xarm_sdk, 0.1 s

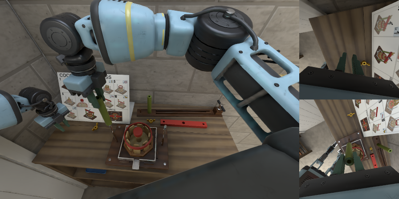R 456 71 336, 0 0 -100, 87 -50 0, 25. L 563 308 110, 0 1 -100, 73 -68 -1, 18. Base. Head -16 45. Camera 145 -22 617, 68 -19 -71, -27 -96 0
right.set_servo_cartesian([455.6, 71.0, 335.8, 180.0, 0.0, 59.9])
right.set_gripper_position(193)
left.set_servo_cartesian([562.9, 308.0, 109.5, -179.6, -0.3, 47.2])
left.set_gripper_position(142)
base.move(0.0, 0.0, 0.0)
head.move(-15.9, 45.0)

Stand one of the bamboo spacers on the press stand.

right.set_servo_cartesian([455.6, 71.1, 331.0, 180.0, -0.1, 59.9])
right.set_gripper_position(1)
left.set_servo_cartesian([562.9, 308.0, 109.6, -179.6, -0.3, 47.2])
